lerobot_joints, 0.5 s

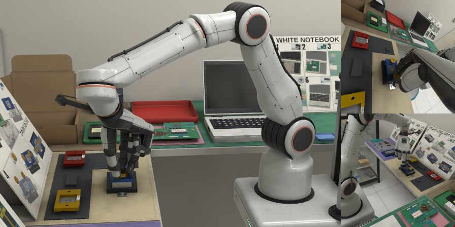R joints -22 21 90 -64 124 106, 527 91 60, 1 -1 -100, -56 -83 0, 16, tips 22 46 177, 34 83 178, 9 84 178, -15 61 79, -31 59 72. Torso joints 274. Base. Camera 549 1448 648, -10 -95 -31, -99 11 1
{"j1.pos": -22.3, "j2.pos": 21.3, "j3.pos": 89.8, "j4.pos": -63.5, "j5.pos": 124.3, "j6.pos": 105.5, "grip.pos": 12, "thumb_x.pos": 22.0, "thumb_y.pos": 46.1, "thumb_z.pos": 176.6, "index_x.pos": 33.9, "index_y.pos": 83.1, "index_z.pos": 178.4, "middle_x.pos": 9.0, "middle_y.pos": 84.1, "middle_z.pos": 177.5, "ring_x.pos": -14.6, "ring_y.pos": 61.2, "ring_z.pos": 79.3, "little_x.pos": -31.2, "little_y.pos": 59.3, "little_z.pos": 72.2, "t1.pos": 274.5, "forward.pos": 0.0, "left.pos": 0.0, "turn_left.pos": 0.0}

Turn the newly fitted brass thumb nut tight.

{"j1.pos": -9.3, "j2.pos": 28.7, "j3.pos": 79.0, "j4.pos": -42.9, "j5.pos": 137.9, "j6.pos": 143.1, "grip.pos": 1, "thumb_x.pos": 23.0, "thumb_y.pos": 53.9, "thumb_z.pos": 174.6, "index_x.pos": 32.9, "index_y.pos": 76.9, "index_z.pos": 176.3, "middle_x.pos": 8.9, "middle_y.pos": 81.1, "middle_z.pos": 176.4, "ring_x.pos": -15.0, "ring_y.pos": 61.7, "ring_z.pos": 78.9, "little_x.pos": -30.3, "little_y.pos": 58.8, "little_z.pos": 72.2, "t1.pos": 274.5, "forward.pos": 0.1, "left.pos": -0.1, "turn_left.pos": 0.0}
